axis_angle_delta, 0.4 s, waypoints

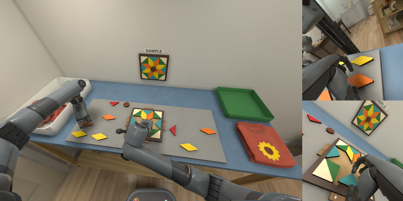R 432 37 44, 0 0 -100, 95 -32 0, 19, tips 17 22 108, 26 70 108, 6 45 64, -13 42 57. L 504 404 37, 0 -2 -100, 87 50 -1, 25, tips 17 -18 108, 27 -75 109, 6 -44 75, -13 -40 66. Base. Camera 131 1 632, 68 0 -73, -1 -100 0

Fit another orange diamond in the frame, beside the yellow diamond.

right position: 0.0 0.0 0.0; rotation: -0.85 -0.28 -0.45 0.2; gripper: 0.4; thumb: 0.1 0.6 -0.2; index: 0.0 -0.6 -0.2; middle: 0.0 0.0 0.0; ring: 0.0 -0.1 0.0
left position: 0.0 0.1 -0.1; rotation: 0.65 0.05 -0.76 0.7; gripper: 2.5; thumb: 0.0 0.0 0.0; index: 0.0 0.0 0.0; middle: 0.0 0.0 0.0; ring: 0.0 0.0 0.0
